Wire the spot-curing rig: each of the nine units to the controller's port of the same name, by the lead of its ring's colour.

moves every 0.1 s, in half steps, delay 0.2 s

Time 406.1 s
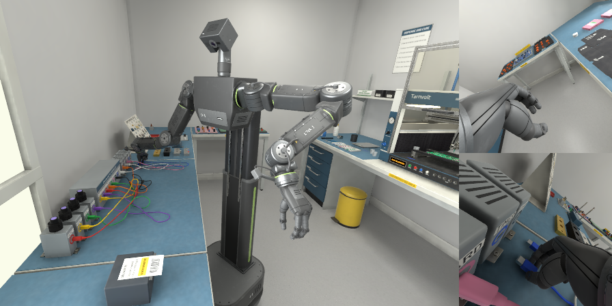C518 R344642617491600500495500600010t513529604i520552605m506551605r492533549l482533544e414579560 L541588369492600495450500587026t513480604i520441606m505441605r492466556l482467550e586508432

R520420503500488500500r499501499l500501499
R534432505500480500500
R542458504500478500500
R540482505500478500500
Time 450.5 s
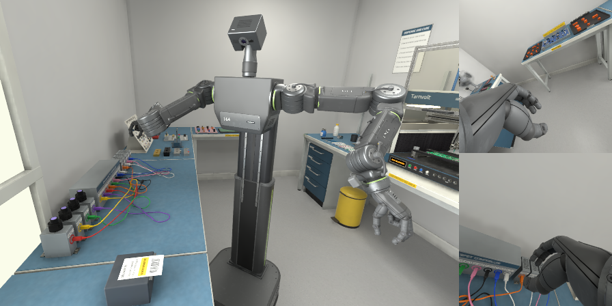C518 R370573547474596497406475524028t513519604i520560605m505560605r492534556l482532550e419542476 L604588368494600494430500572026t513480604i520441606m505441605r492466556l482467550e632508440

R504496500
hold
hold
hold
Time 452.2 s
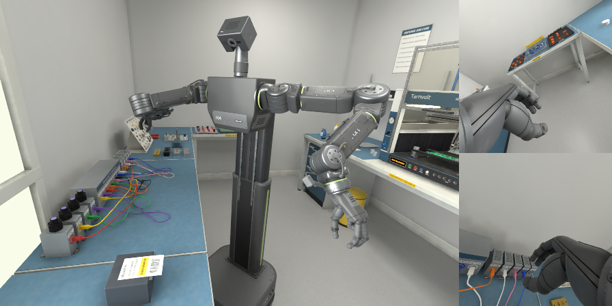C518 R372571578470595503412471537028t513519604i520560605m505560605r492534556l482532550e402526496 L570588362493600495444500583026t513480604i520441606m505441605r492466556l482467550e612508430

B498475439
B497474435
B497472432
B497471429
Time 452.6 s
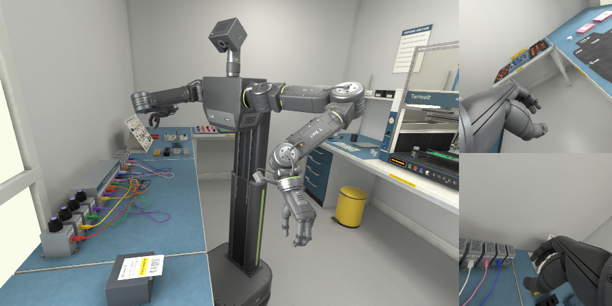C518 R376571608471595508419471551028t513519604i520560605m505560605r492534556l482532550e393526522 L536588363492600496458500591026t513480604i520441606m505441605r492466556l482467550e590508422

R502500504 B497470426
B497469422
B497467419
B496466417
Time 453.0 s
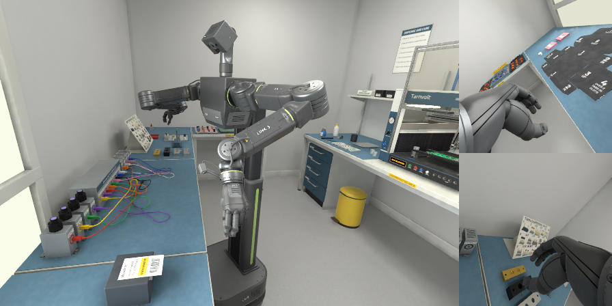C518 R390571644473595514432471567028t513519604i520560605m505560605r492534556l482532550e388526556 L495588371491600498478500598026t513480604i520441606m505441605r492466556l482467550e561508418

B496465415
B496465413
B496464412
B495463411
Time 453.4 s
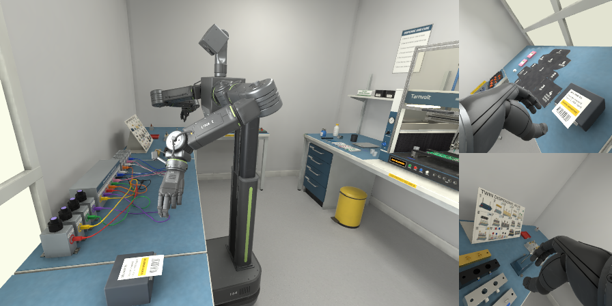C518 R413571682477595520450471581028t513519604i520560605m505560605r492534556l482532550e390526596 L450588391491600500502500600026t513480604i520441606m505441605r492466556l482467550e526508421

B495463410
B495463409
B496463408
B496463408
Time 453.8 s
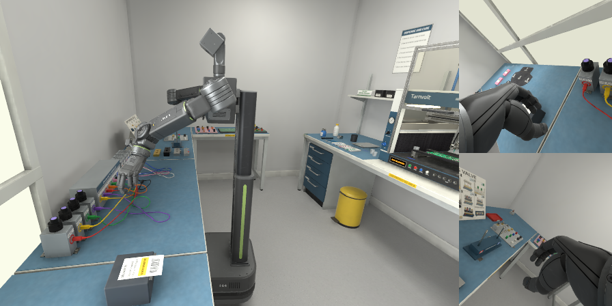C518 R448571714483595525472471592028t513519604i520560605m505560605r492534556l482532550e404526637 L409588424492600502527500596026t513480604i520441606m505441605r492466556l482467550e491508434

B496463409
B495463410
B495464411
B495464412
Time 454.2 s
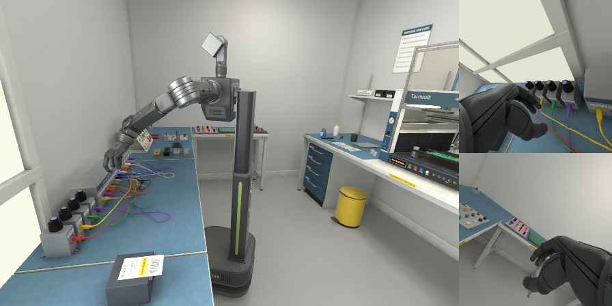C518 R491571737490595528497471596028t513519604i520560605m505560605r492534556l482532550e428526674 L377588467493600505552500586026t513480604i520441606m505441605r492466556l482467550e458508455

B496465414
B496466416
B497467418
B497467420
